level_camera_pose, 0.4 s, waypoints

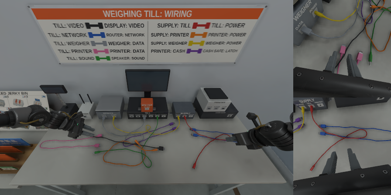R 427 534 280, -7 91 41, 99 0 17, 30. L -335 627 370, 59 80 13, 22 0 -97, 27. Base. Head 0 42. Camera 682, 0 67 74, 100 0 0
R607633320493591541599500517030 L416657343559580513522500403027 B500500500 E500500

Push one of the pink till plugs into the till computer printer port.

L422662343559580512520500402027
